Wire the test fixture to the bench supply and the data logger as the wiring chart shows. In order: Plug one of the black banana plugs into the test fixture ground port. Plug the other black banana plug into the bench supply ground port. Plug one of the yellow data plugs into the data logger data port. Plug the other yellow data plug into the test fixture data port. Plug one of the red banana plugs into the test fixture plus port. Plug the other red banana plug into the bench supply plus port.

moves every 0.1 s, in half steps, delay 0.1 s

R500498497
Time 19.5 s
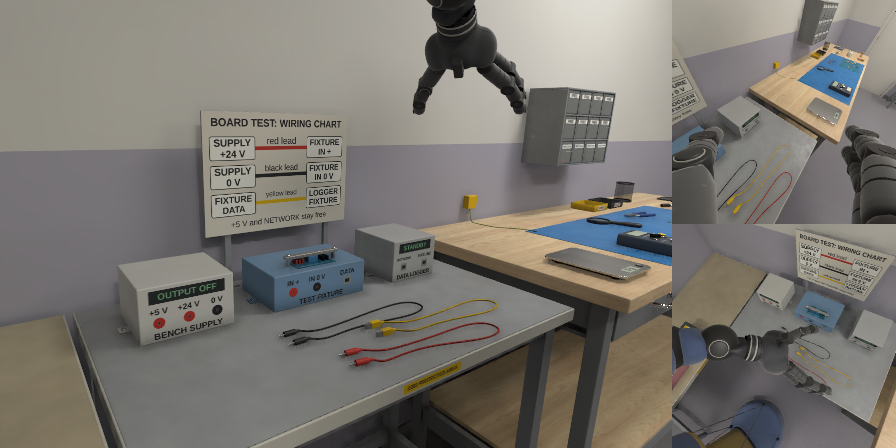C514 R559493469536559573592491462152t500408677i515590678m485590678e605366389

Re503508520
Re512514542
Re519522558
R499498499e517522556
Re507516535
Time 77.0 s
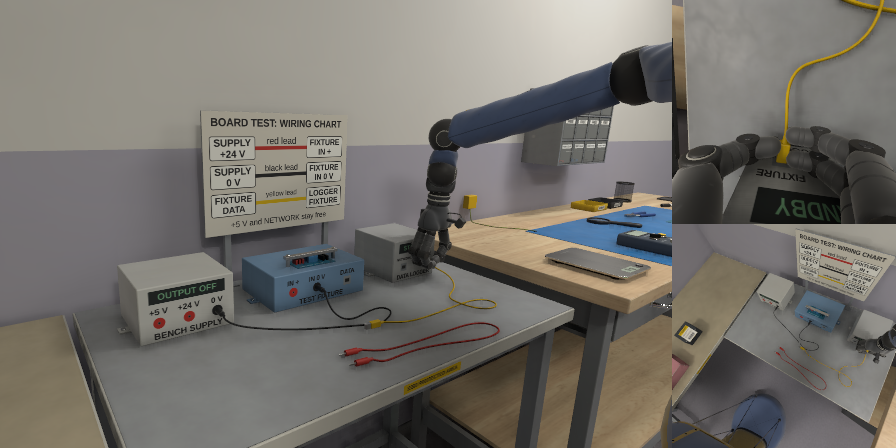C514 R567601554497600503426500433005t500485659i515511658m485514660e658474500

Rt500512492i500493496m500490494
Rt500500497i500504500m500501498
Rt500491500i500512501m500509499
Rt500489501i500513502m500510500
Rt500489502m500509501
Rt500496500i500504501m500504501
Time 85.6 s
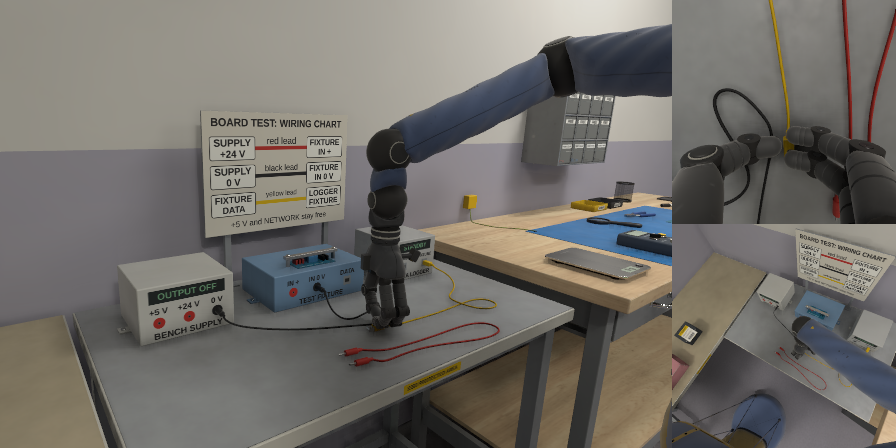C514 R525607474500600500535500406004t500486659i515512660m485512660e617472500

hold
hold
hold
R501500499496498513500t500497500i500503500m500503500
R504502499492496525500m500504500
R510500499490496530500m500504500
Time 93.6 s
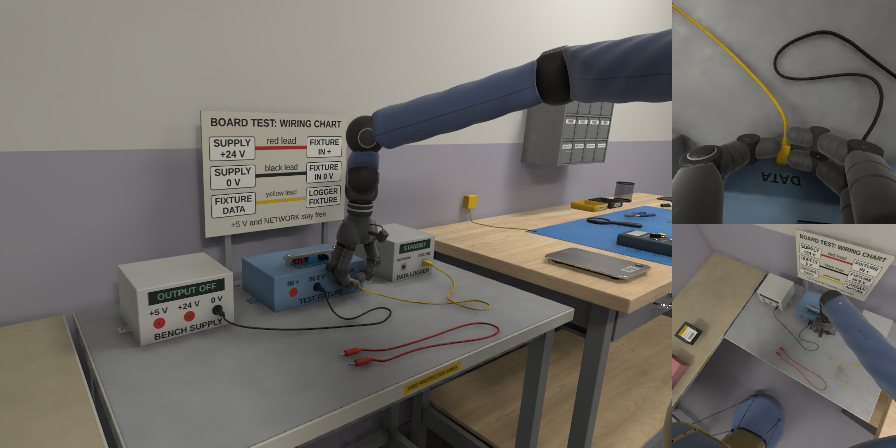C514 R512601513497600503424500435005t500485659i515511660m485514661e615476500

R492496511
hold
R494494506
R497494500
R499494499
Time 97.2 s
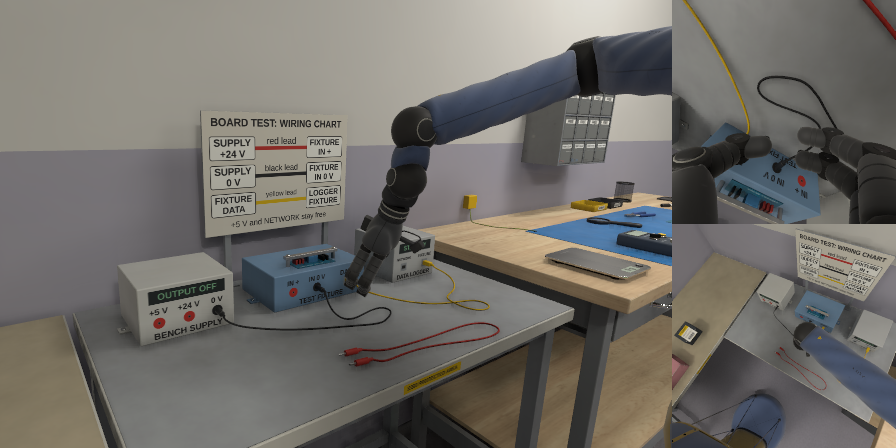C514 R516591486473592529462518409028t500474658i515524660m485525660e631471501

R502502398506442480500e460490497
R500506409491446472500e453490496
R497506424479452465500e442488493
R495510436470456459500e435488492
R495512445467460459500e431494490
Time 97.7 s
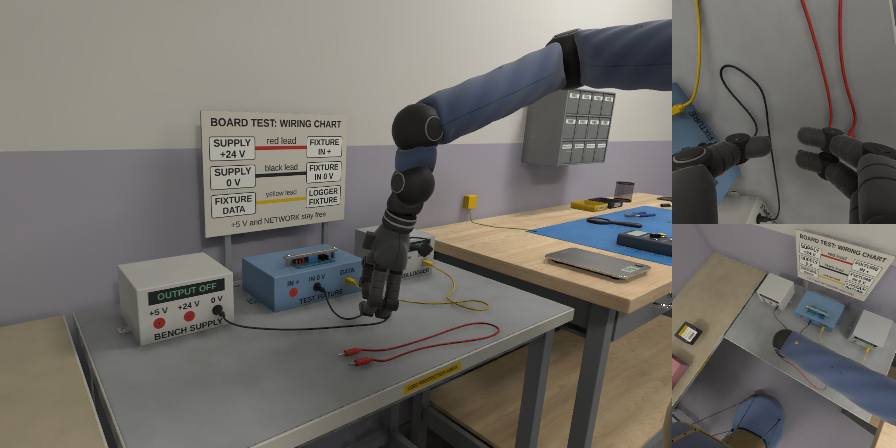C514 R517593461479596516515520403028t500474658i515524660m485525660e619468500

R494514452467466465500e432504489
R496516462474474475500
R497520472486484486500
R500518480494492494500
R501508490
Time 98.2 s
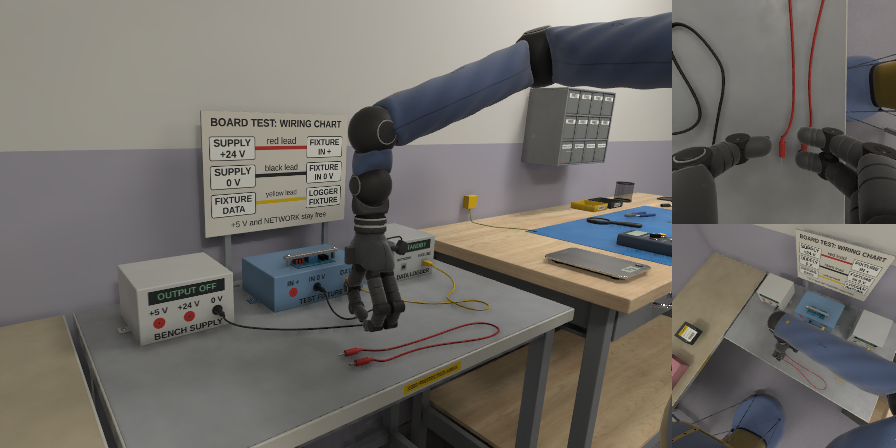C514 R517598449504600492544491411028t500474658i515524660m485525660e603468498

hold
hold
R487512493
R477528489
R476536487
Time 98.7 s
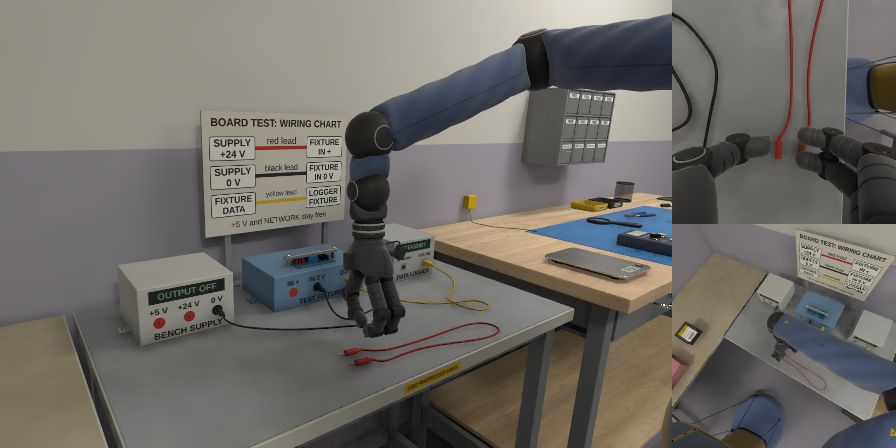C514 R516600448504599491545490411028t500474658i515524660m485525660e601470497

R480534492
R489528494
R494520494
hold
hold
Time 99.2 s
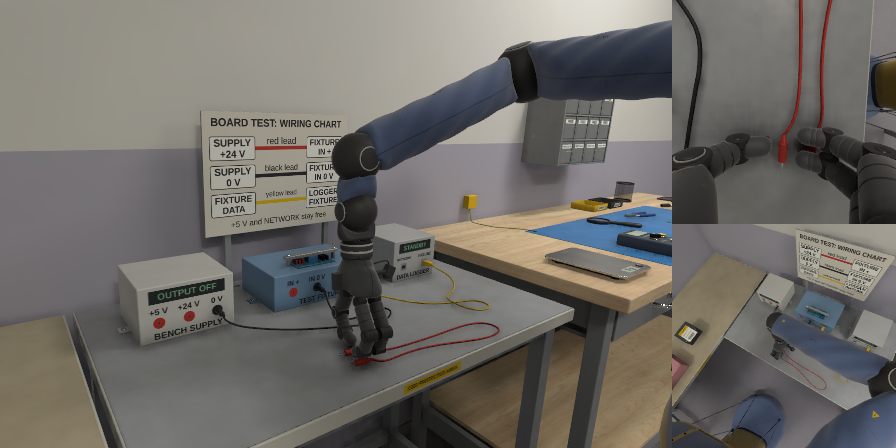C514 R511609446505599491545489411028t500474658i515524660m485525660e595476496

hold
R500498497
Rt500506500i500495500m500495500
hold
R501498496t500505500
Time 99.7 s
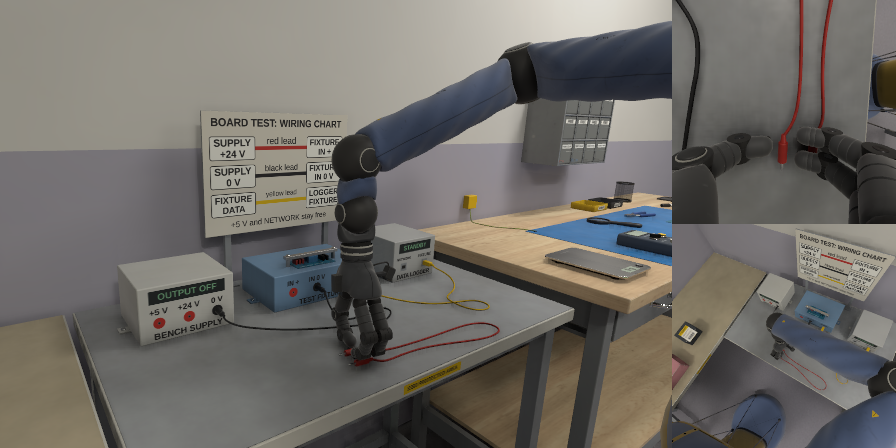C514 R511609446504599491545490411023t500477659i515522660m485522660e595476496

Rt500503500i500495500m500495500
Rt500502500
Rt500502500i500495500m500495500
Rt500503500i500495500m500495500
Rt500504500i500495500m500495500
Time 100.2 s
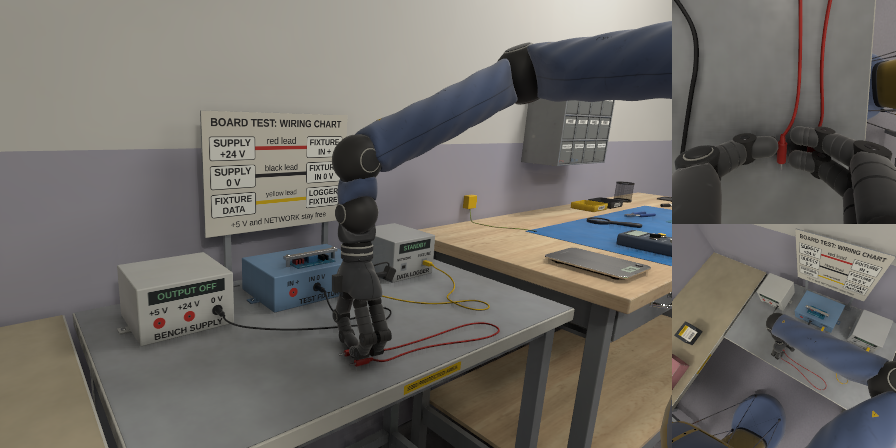C514 R512609446504599491545490411011t500482659i515516660m485516660e595476496

Rt500504500i500495500m500495500
Rt500504500i500495500m500495500
Rt500499500i500495500m500501500
Ri500494499
Ri500494499m500501499
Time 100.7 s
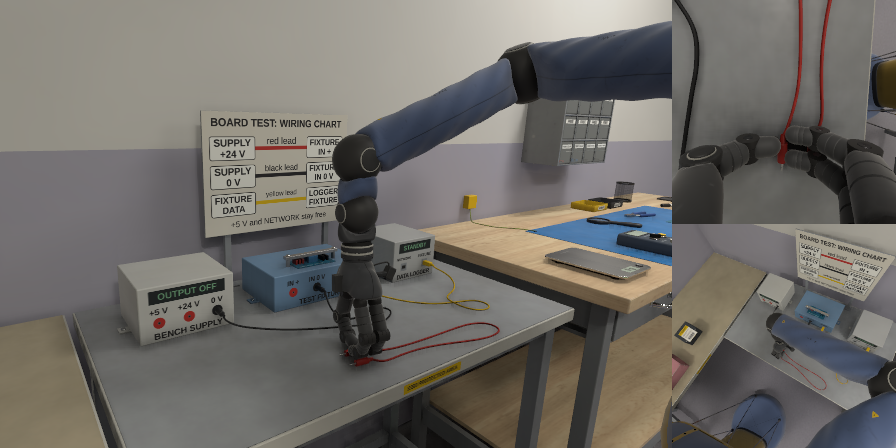C514 R512609446504599491545490411005t500484659i515510661m485512660e595476496

Ri500494500
Rt500502499i500499499
Rt500509496i500495496m500494497
Rt500515492i500490493m500488494
Rt500519488i500486491m500484492
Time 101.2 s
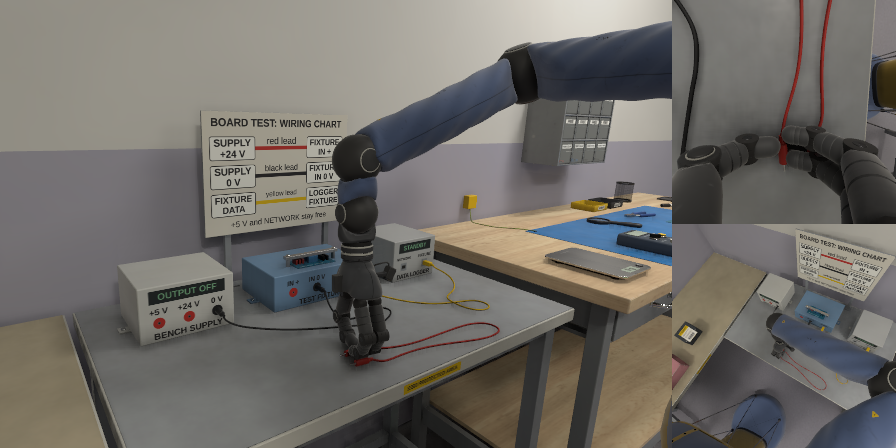C514 R512609446504599491545490411003t500485659i515507660m485513660e595476496

hold
Rt500518488i500485490m500485492
Rt500517489i500486491m500486493
hold
R500498497
R500500497i500485491
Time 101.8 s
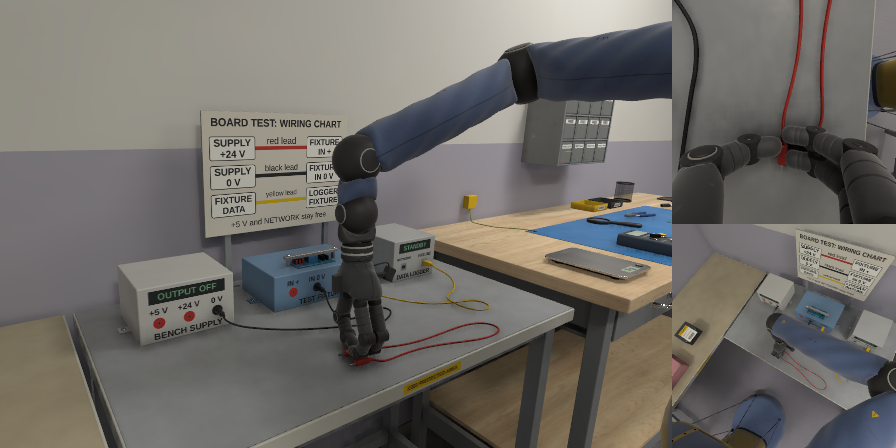C514 R512609446504599491545490411001t500486659i515507661m485512660e595476496

hold
Rt500518488m500485492
Rt500519487i500484489m500484491
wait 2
R497476503500502500500e501486499
R494456509501508501500e508474500
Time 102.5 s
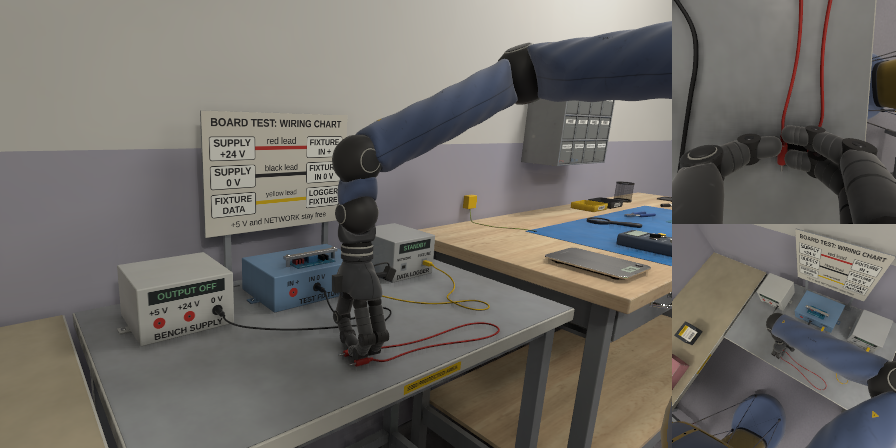C514 R512609446504599491545490411001t500486659i515507661m485512660e595476496

R489448517511522511500e528474506
R485454521523536523500e541482510
R485464524526542531500e548492511
R483472526524544532500
R480480528519546532500
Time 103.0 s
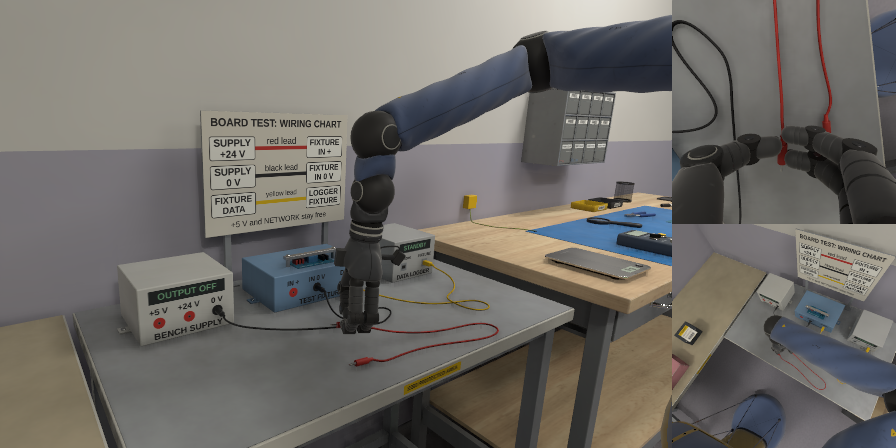C514 R508598452487599506519509402001t500486659i515507661m485512660e603470498

R475484534513550530500
R471488541502554524500
R468490544492556517500e511512503
R468494547487556510500
R465496547484556504500
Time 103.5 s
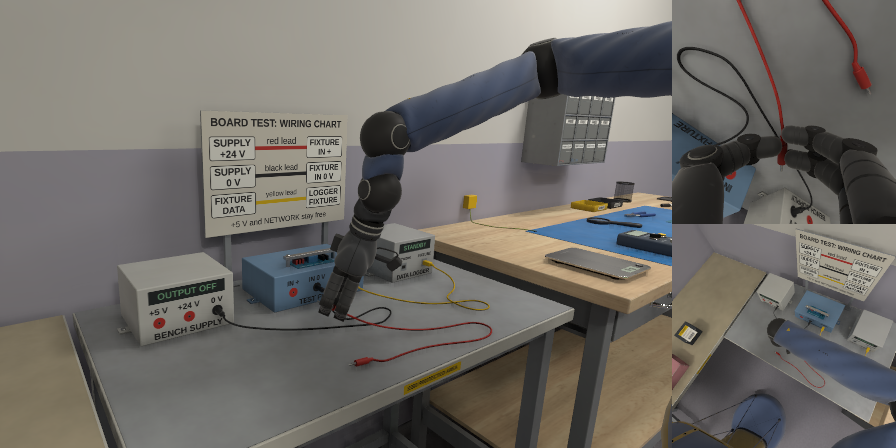C514 R500595463474594519469511406001t500486659i515507661m485512660e608473499

R466500545482552493500
R465502547480550480500
R463504545480546472500e402492474
R462508544481544468500e382470462
R462510544487538473500e387460458
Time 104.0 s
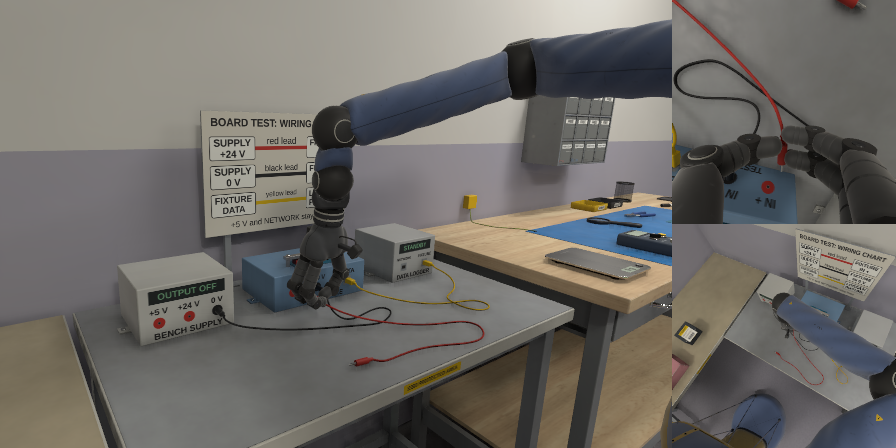C514 R491597476495599511430504429001t500486659i515506661m485512660e595474496

R466512543493530482500e408474462
R476514535499516490500
R485512524
R493506513
R499500501501500501500
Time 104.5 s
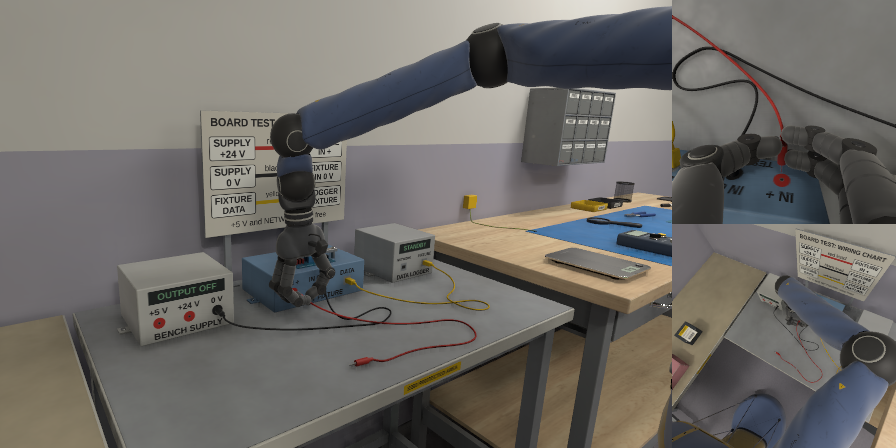C514 R484601486509599505419510442001t500486659i515506661m485512660e576469488

hold
hold
hold
R496494501
R492492506503500500500
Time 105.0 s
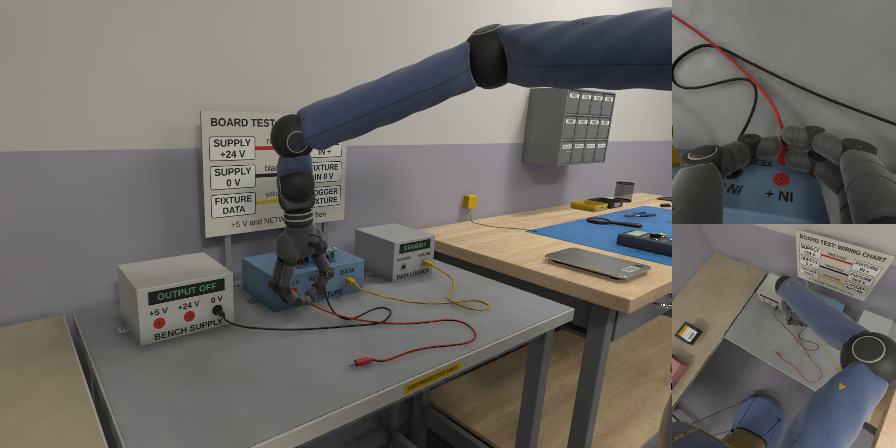C514 R484601486508599506419510442001t500486659i515506661m485512660e575469488

R492492506
R496496504
R497498506
R494498506
R496496504
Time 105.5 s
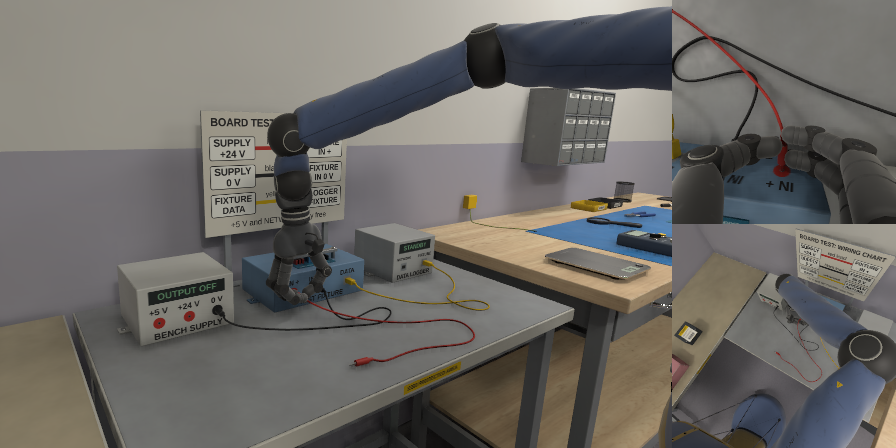C514 R482601488508599507419511442001t500486659i515506661m485512660e574469487

hold
hold
hold
R496496504
R493496507
R492496509
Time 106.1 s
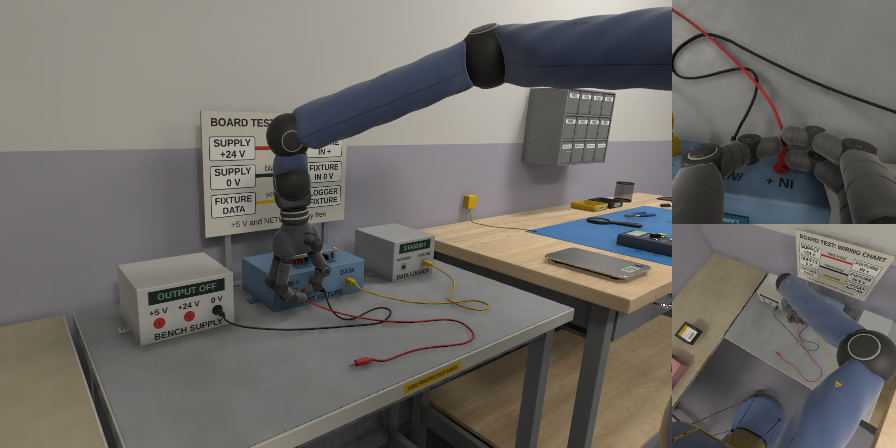C514 R481601489508599507419511442001t500486659i515506661m485512660e573469487

R493496510
R492496511
R490496513
R490496513
R490496513
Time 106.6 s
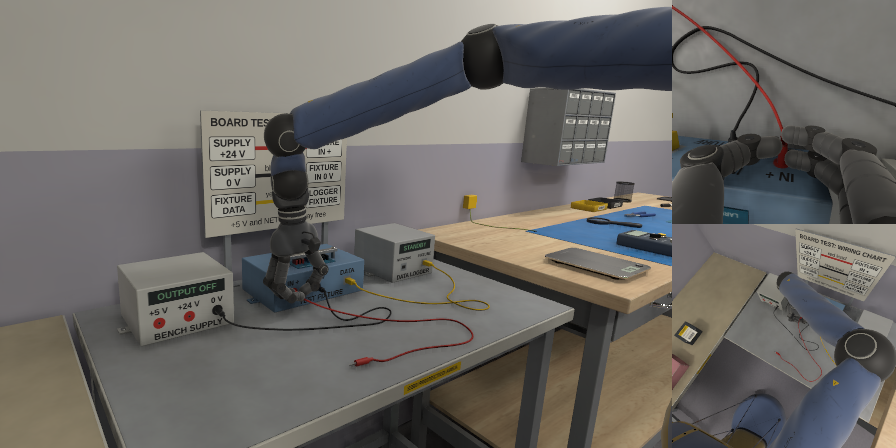C514 R480601490509599506419511442001t500486659i515506661m485512660e572470486

hold
hold
R493496510
R494494506
R496494504
hold
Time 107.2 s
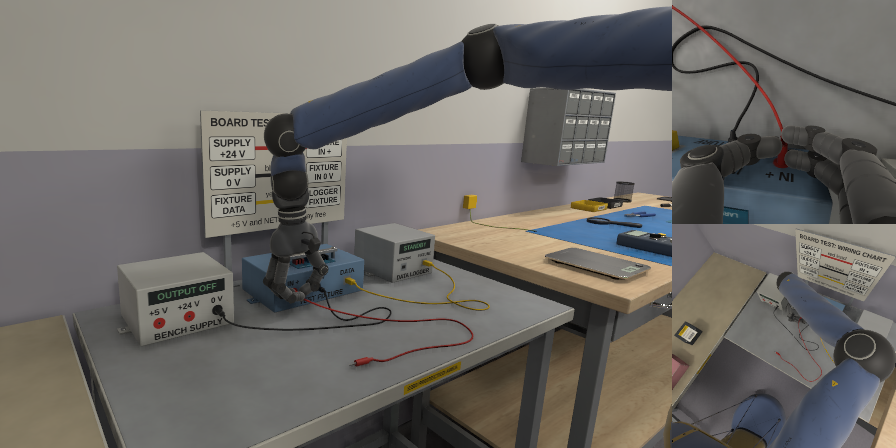C514 R480601490508599507419511442001t500486659i515506661m485512660e572470486

hold
R500494500
R503494494
R504496493
hold
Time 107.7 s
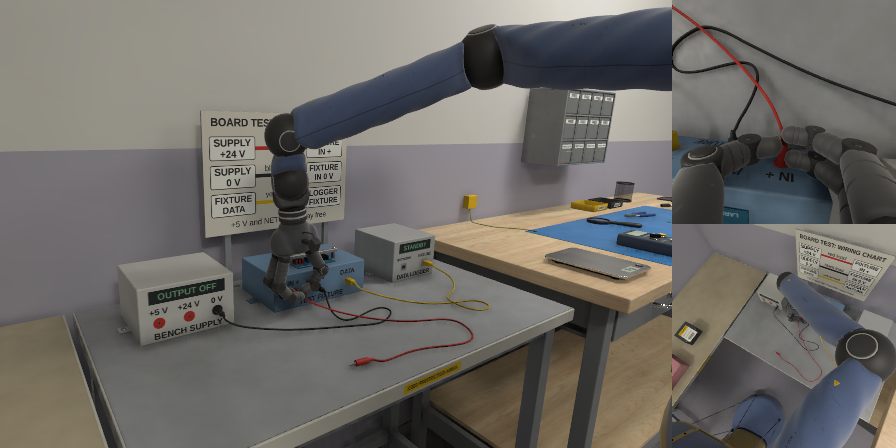C514 R480601490508599507419511442001t500486659i515506661m485512660e573470487

hold
R501494496
hold
hold
R501496496
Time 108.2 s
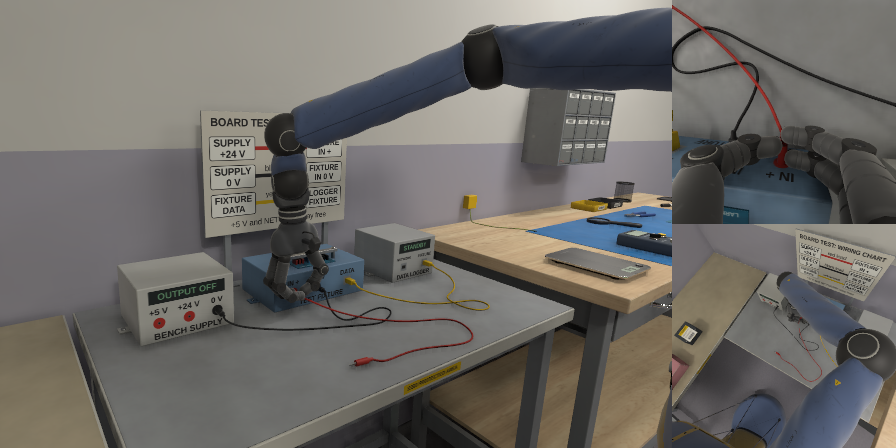C514 R481600490508599507419511442000t500486660i515506660m485512661e573470487

Rt500518487i500486491m500485491
Rt500509494i500497496m500494495
Rt500496498i500511499m500506498
Rt500488500i500513499m500512499
Rt500487501i500517500m500513500
Rt500491500i500511501m500508501
Rt500497500i500506501
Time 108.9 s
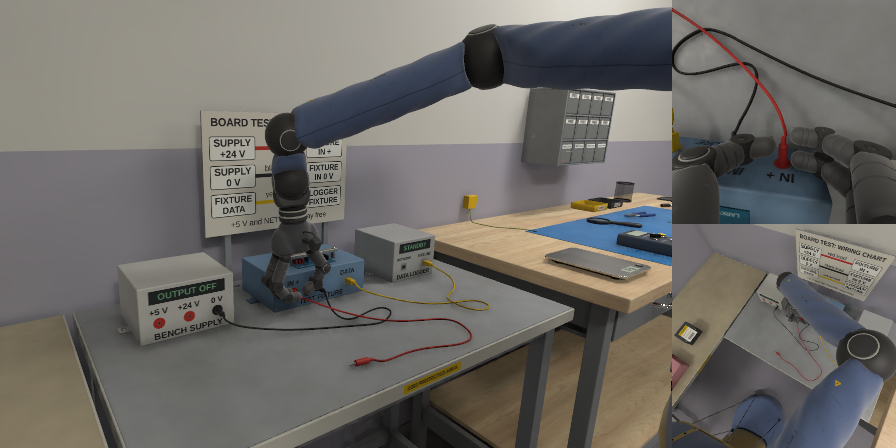C514 R481600490508599507419511442021t500477659i515518659m485521659e573470487

Rt500500499
hold
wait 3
R504490493
R513476479500496500500
R525464463504488507500
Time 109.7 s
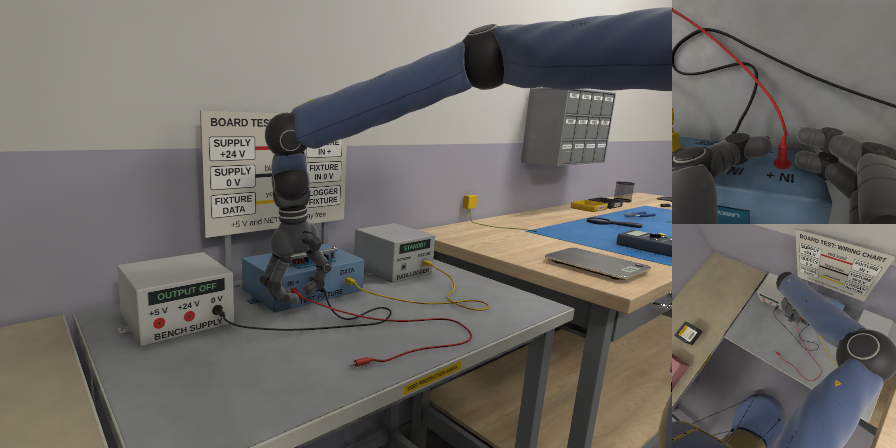C514 R481599489508599507419511442028t500474658i515524660m485524660e574468487

R537462452511474520500
R545468446519462530500
R545476443523458534500e612482535
R545484440524456532500e602492528
R546488436526454525500e588500522
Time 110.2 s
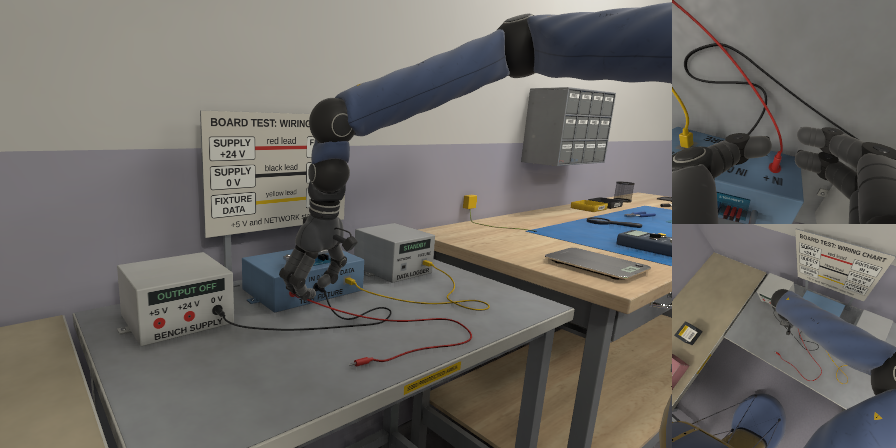C514 R490592479486597519435505424028t500474658i515524660m485524660e594462494

R551492432524450515500e569500515
R553496429520448500500
R553500429517446489500
R553502429514446483500
R551504432508446477500e497486497
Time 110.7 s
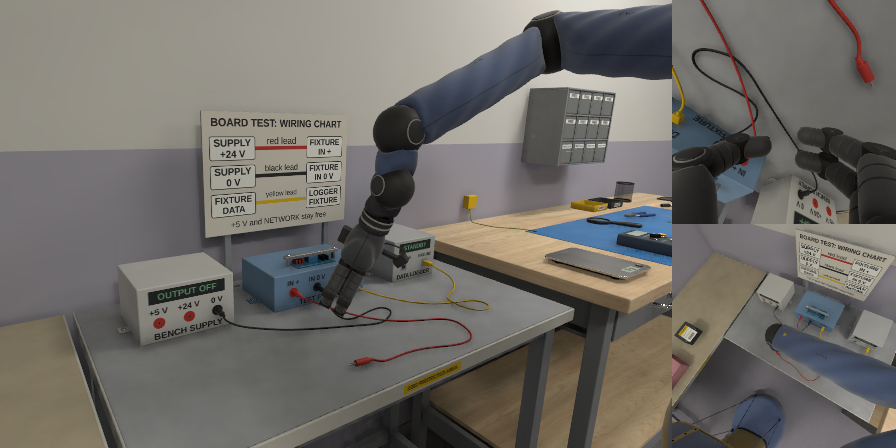C514 R505591460467591525480520404028t500474658i515524660m485524660e608460497

R545506440498450470500e484478493
R539510446490454465500
R532512453483458460500
R528514460481462462500
R524514465483466466500
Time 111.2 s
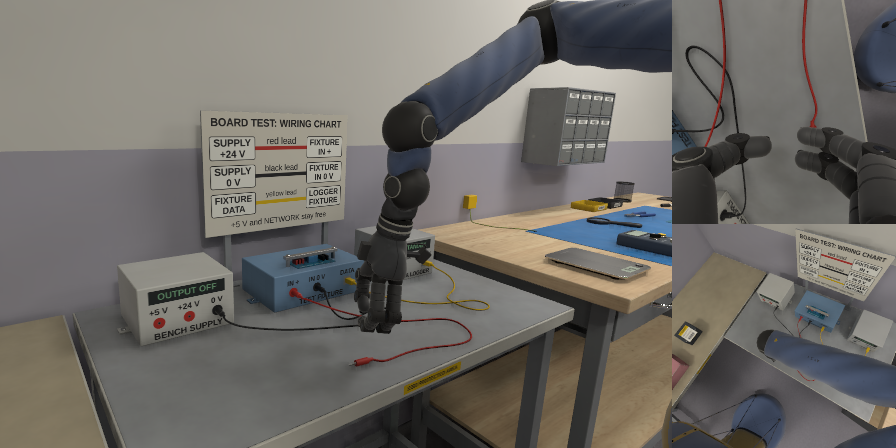C514 R516594447483598511524515404027t500474658i515524660m485524660e603456496

R521518470486472475500
R514520477491482486500
R508518486e487510499
hold
R500500494500500500500
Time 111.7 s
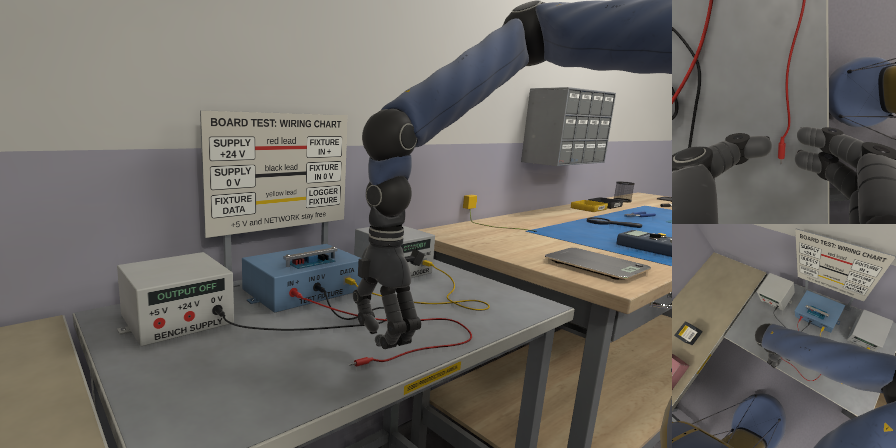C514 R521599440500600500546500411028t500474658i515524660m485524660e596457494

hold
hold
R489512494
R477526489
R476536487
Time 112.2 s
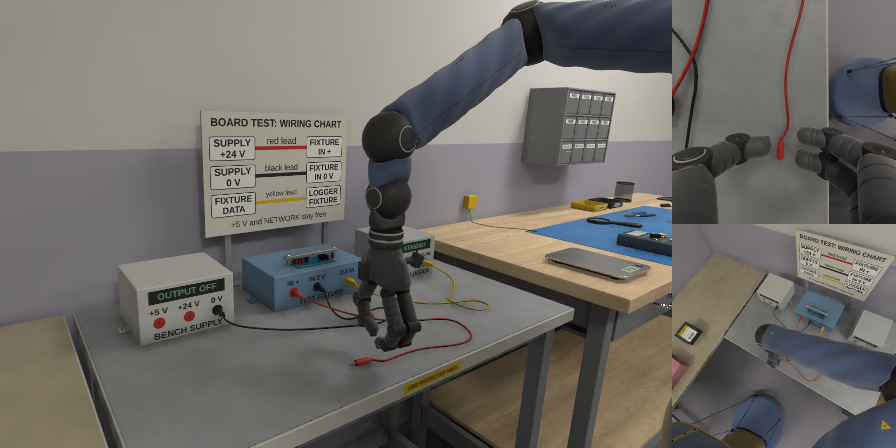C514 R520600439500600500546500411028t500474658i515524660m485524660e594458494

R482534490
R489528494
R494520497
R497508497
hold
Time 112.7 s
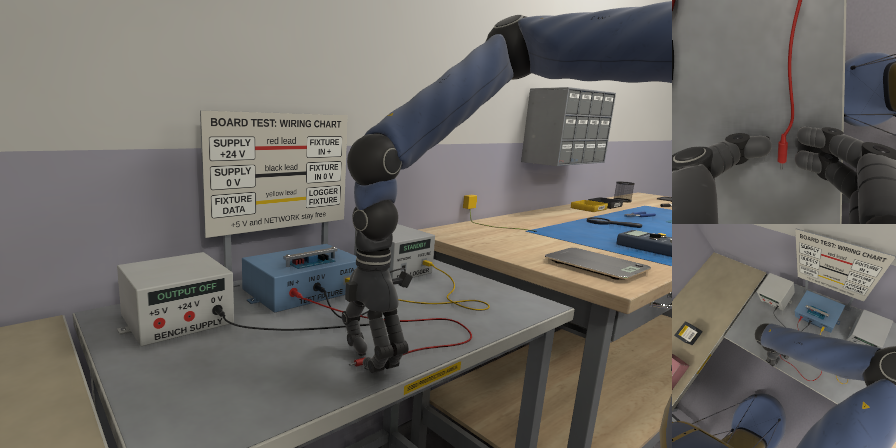C514 R516609438501600500546500411027t500474658i515524660m485524660e588465493

R501498496
hold
R500498497
hold
Rt500505500i500495500m500495500
hold
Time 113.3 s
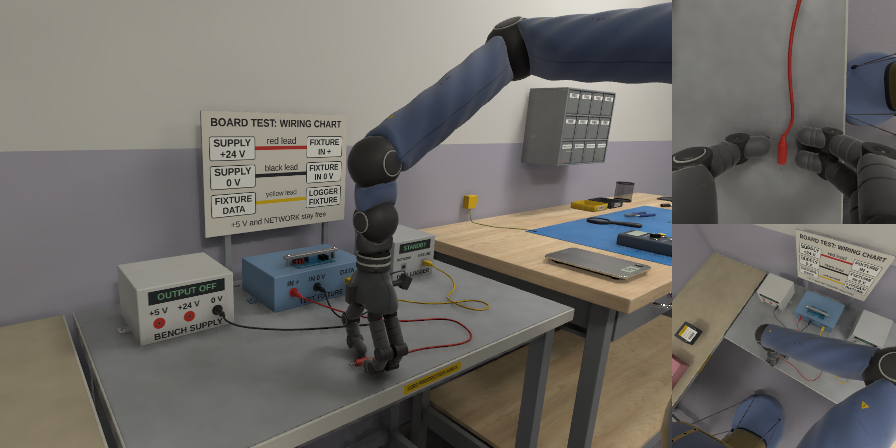C514 R516609438500600500546500411027t500474658i515524660m485524660e588465493

R497498497i500495500
Rt500503500i500495500m500495500
R500498497i500495500m500495500
Rt500503500i500495500
Rt500503500i500495500m500495500
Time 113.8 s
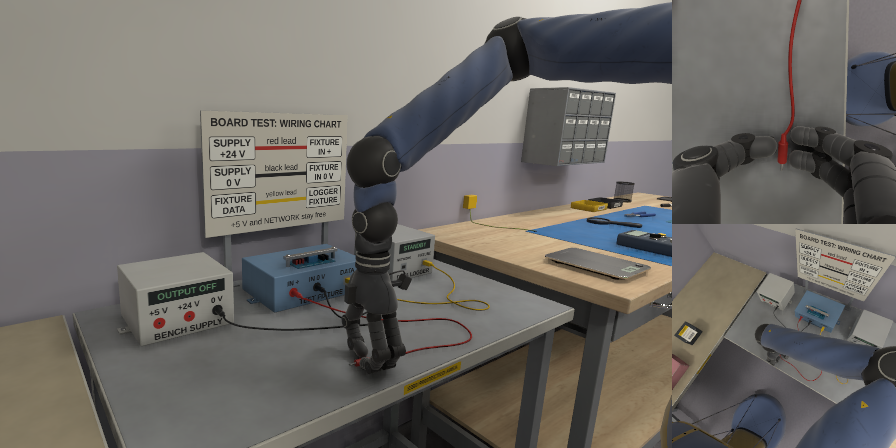C514 R516610438500600500546500411013t500480658i515516660m485516660e588465493

Rt500504500i500495500m500495500
Rt500504500i500495500m500495500
Rt500504500i500495500m500495500
Rt500499500i500494500m500501500
Ri500494499
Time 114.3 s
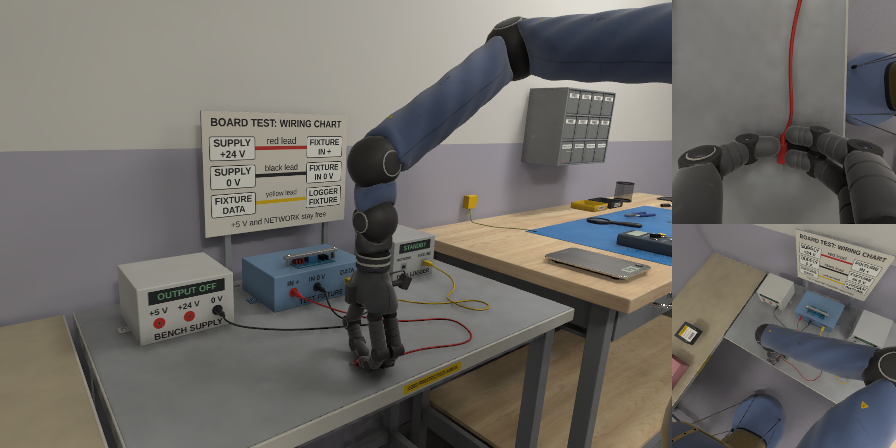C514 R516609438500600500546500411005t500484659i515511661m485512661e588465493

Ri500493498m500501499
Rt500504498i500497497m500497498
Rt500505498i500498498
Rm500496499
Ri500497498
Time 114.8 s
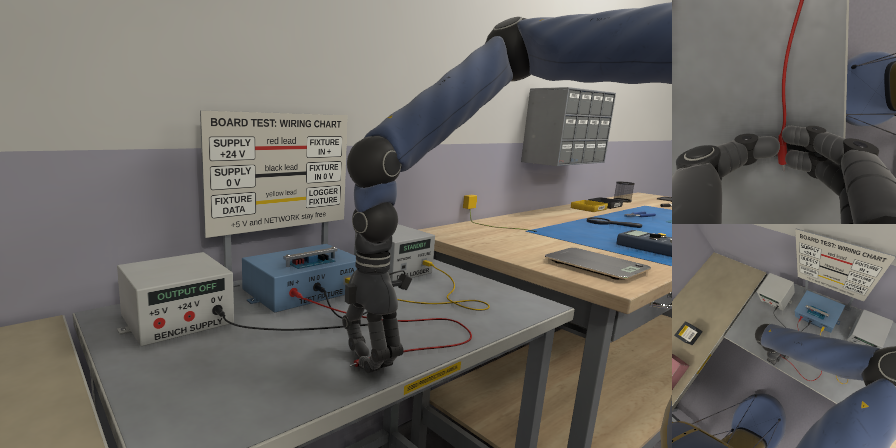C514 R516610438500600500546500411004t500484658i515507660m485513660e588465493

Rt500505498
Ri500496498m500495498
Rt500506497
Rt500506497i500495497m500494497
Rt500507497
